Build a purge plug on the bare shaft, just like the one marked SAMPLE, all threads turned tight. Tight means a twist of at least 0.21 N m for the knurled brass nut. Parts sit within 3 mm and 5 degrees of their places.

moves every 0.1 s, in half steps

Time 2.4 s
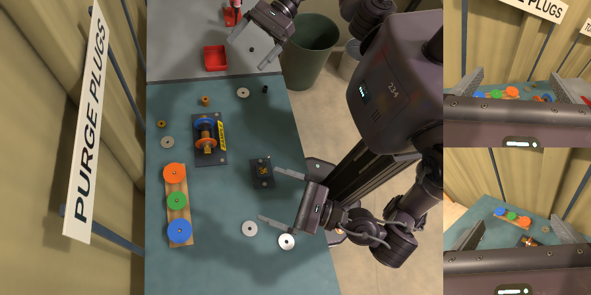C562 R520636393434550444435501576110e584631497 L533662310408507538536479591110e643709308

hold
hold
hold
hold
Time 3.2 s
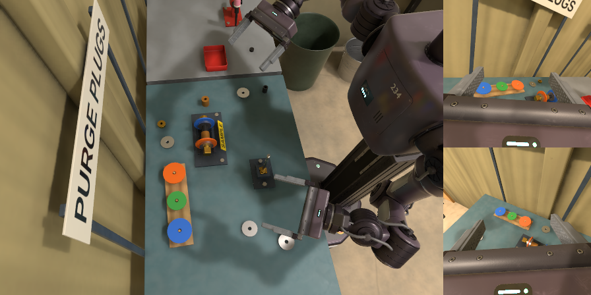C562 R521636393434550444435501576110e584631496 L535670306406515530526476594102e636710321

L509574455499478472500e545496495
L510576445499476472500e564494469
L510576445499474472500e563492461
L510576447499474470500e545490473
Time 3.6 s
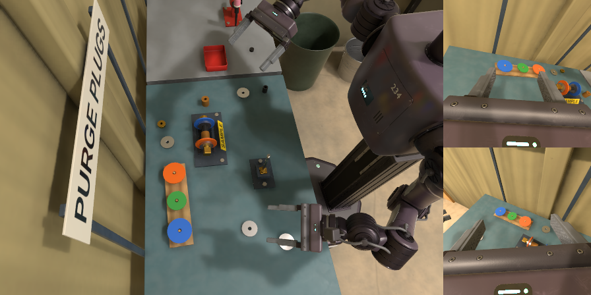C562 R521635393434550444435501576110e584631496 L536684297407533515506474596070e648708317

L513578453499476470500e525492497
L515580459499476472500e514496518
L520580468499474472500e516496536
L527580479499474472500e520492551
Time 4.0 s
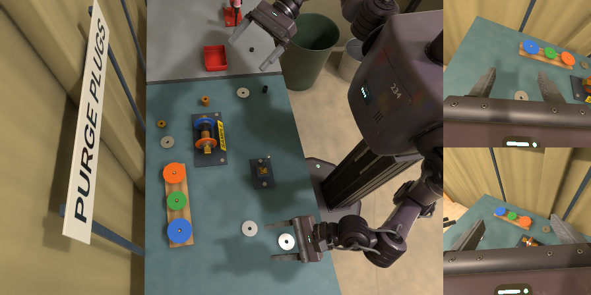C562 R520636393434550444435501576110e584631496 L539704287417556496479476595070e653707320

L533580490499474472500
L536578500499476472500
L535568508499478476500e572470500
L535558512500480478500e582468429
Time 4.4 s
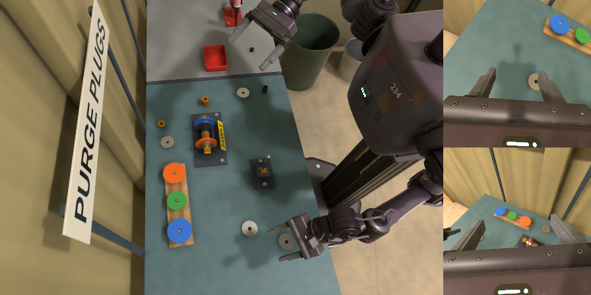C562 R521636393434550444435501576110e584631496 L546719287430569484461482590070e664702328

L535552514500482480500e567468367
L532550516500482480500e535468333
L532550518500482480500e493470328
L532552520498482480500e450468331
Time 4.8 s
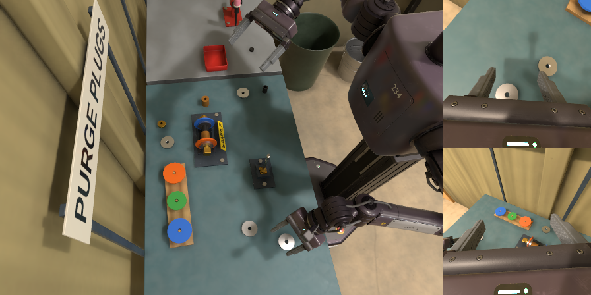C562 R521635392434550444435501576110e583631496 L553732292446581475446490584070e672695296

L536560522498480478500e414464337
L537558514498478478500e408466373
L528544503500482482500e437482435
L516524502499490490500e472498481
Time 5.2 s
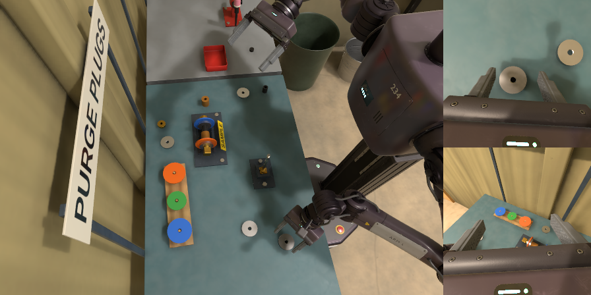C562 R520636392434550444435501576110e584631496 L560743295462587468434499576070e656688269

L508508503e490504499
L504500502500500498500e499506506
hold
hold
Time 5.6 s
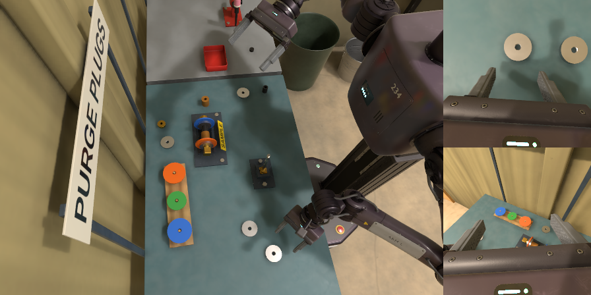C562 R521635393434550444435501576110e584631496 L560744295464588468434500575070e655689269

L500488500
L500474500500502500500
L491460495500512502500
L479456486502522502500
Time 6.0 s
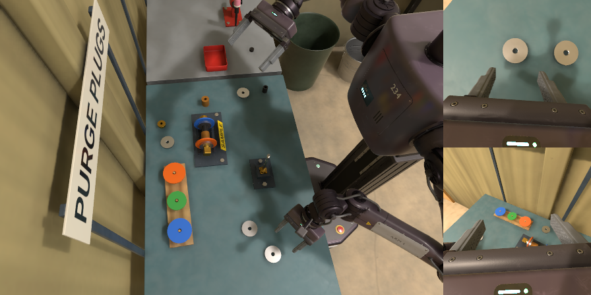C562 R520636392434550444435501576110e584631496 L558738294461587471439500579070e656689270

L474472477500524500500
L473494469498522500500e533556655
L469516468500522500500e508546662
L471536471500526500500e483536653
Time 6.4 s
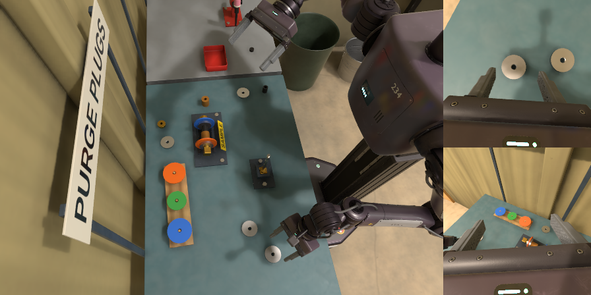C562 R521635393434550444435501576110e584631496 L552738288458588478454500589070e665701304

L476540477500524502500e471522612
L487530489500516502500e477510560
L494516495500508502500e487504525
Le493502507
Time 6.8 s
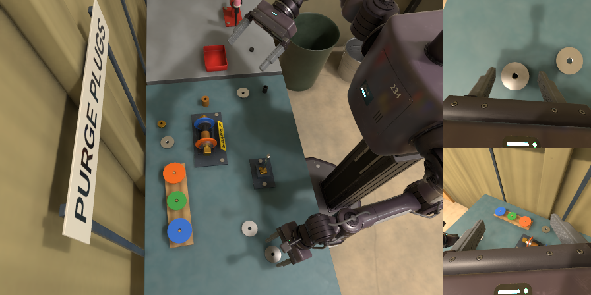C562 R521636393434550444435501576110e584631496 L549744286455588482464500593070e660704321

Le496502500
Le498502498
Le498500498
Le498500498
L502500498e498500498
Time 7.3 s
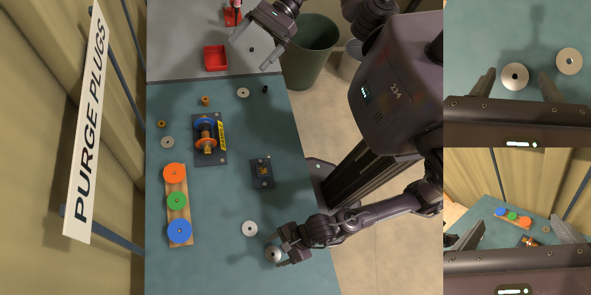C562 R521635393434550444435501576110e584631496 L549744285455587482464500593070e660704321

L500506498e496502500
L498518496e495502491
L497526494e498502482
L499526494500502500500e500500478
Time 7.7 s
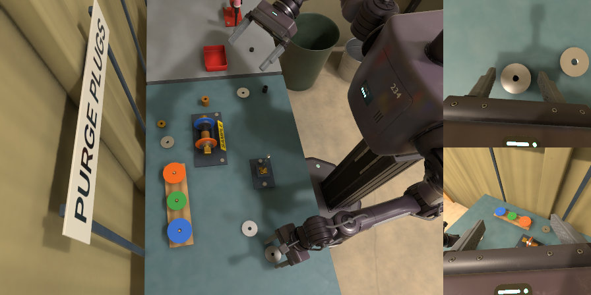C562 R521636393434550444435501576110e584631496 L548748285455587482464500593070e660705319

L502520496e502500482
Le501500492
hold
hold
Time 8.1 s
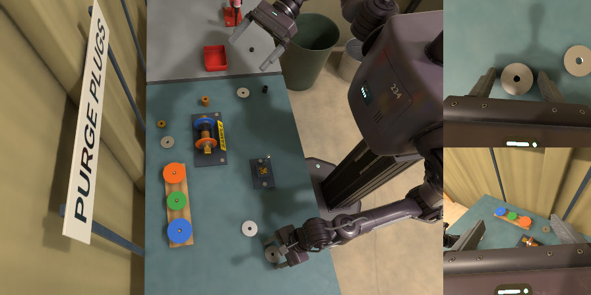C562 R521635393434550444435501576110e584631496 L548750284455587483464500593070e660705317

L502500500500500500460
L502500500500500500460
L502500498500500500460
hold
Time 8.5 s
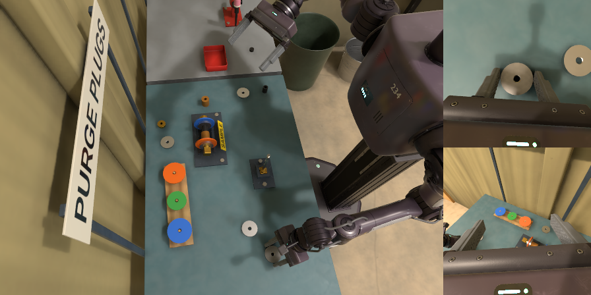C562 R521635393434550444435501576110e584631496 L548750284455587482464500593053e661705317

L500498500500500500460
L500498500500500500490
L502498498500500500490
L502500498502500500490
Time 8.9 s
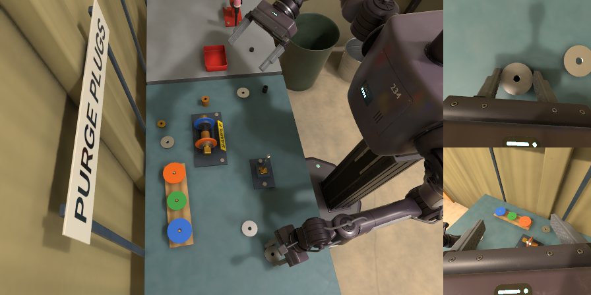C562 R521636393434550444435501576110e584631496 L548750284455588483464500593053e660705317

hold
L502498500
hold
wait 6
Le506498481
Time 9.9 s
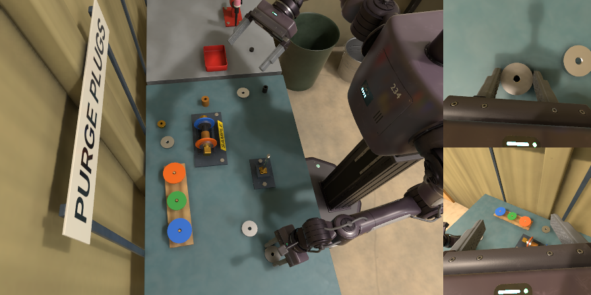C562 R521635393434550444435501576110e584631496 L548750285455588483464500593053e660705318

Le509494455
Le511492437
L504500498500500500500e509490439
Le504490442
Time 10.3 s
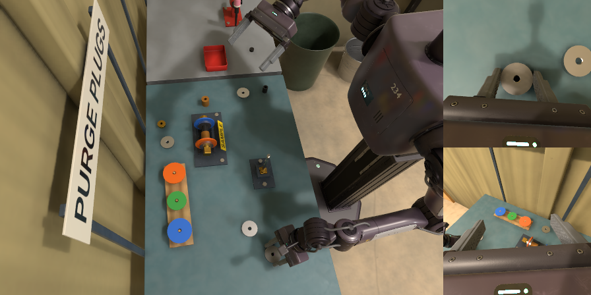C562 R521635393434550444435501576110e584631496 L548750285455588483464500593053e662703306

Le501488438
Le497486437
Le495482437
Le491478435
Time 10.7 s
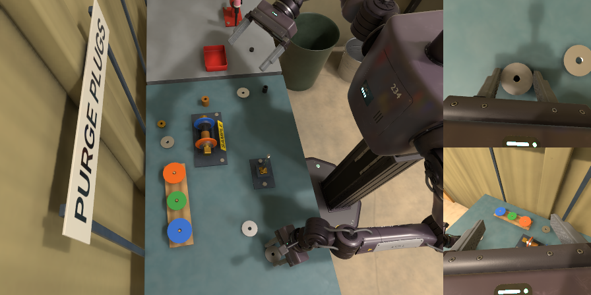C562 R521635393434550444435501576110e584631496 L548750285455588483464500593053e662699292

Le487476432
Le485472434
Le481468433
L502498500e477466433
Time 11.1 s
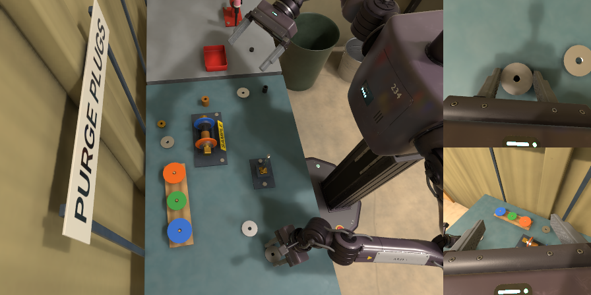C562 R521635392434550444435501576110e584631496 L548750285455588483464500593053e659693277

Le475462437
Le470460440
Le468456442
Le466456446
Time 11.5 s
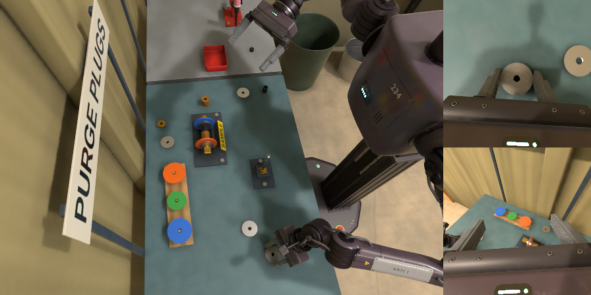C562 R521635392434550444435501576110e584631496 L548750284455588483464500593053e653683263

Le463454450
Le463454456
Le462456462
Le463460468
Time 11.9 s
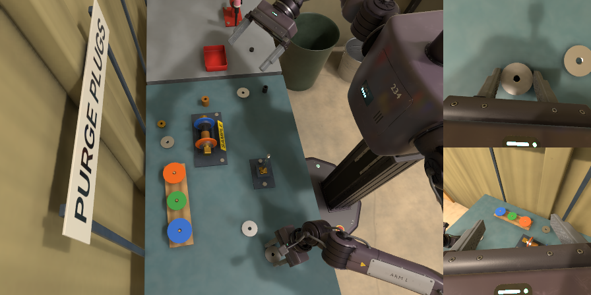C562 R521635392434550444435501576110e584631496 L548750284455588483464500593053e645673253

Le465464474
Le468466478
Le470468483
Le472472485
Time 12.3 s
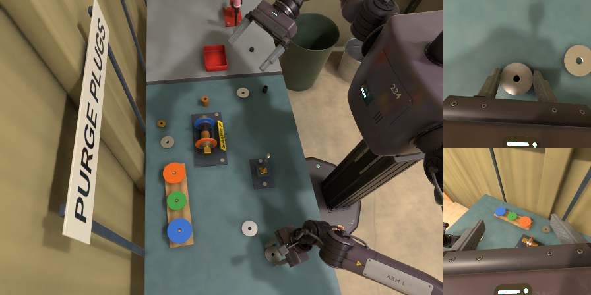C562 R521635392434550444435501576110e584631496 L548750284455588483464500593053e638665248

Le473476489
Le475478491
R500504498500500500485 L502494500e481480492
R492516495502502498500 L502488500
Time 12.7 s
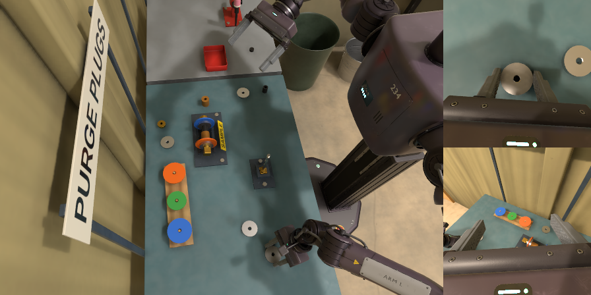C562 R521636392434550444436501576110e583631496 L548750284455588483464500593053e633659245

R481534488502502496500 L501474506500504500500
R470556479505504494500 L500458514500510500500
R461574471505506492500 L499444528500516500500
R453584469505506491500 L497438542500520500500
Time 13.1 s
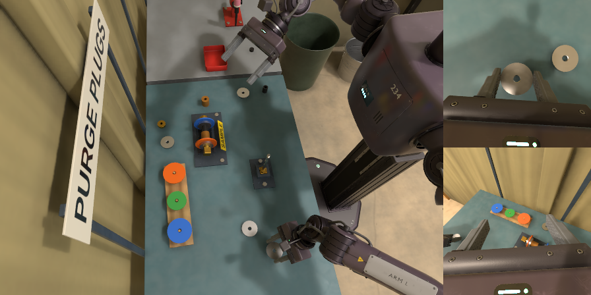C562 R514647388435554447438501578095e575634492 L548741288454588486471499596053e633656244

R451588468507506491500 L498436552500522500500
R453588469507506491500 L497438560500522500500
R453588469507506491500 L497440562500522500500
R453586469507506491500e457526457 L499442566500520500500e453530511
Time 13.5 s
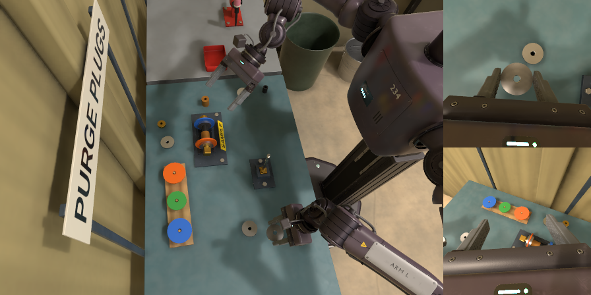C562 R502667380437562453441502581095e563640483 L547728300452588494487499599053e628658245

R453586469505506491500e459524455 L498446568500520500500e442530518
R453586469505506491500 L496450568500522500500e431524520
R453586469507506491500 L498454568498522500500e419512521
R453582469507506493500 L498456570500520500500e413492520
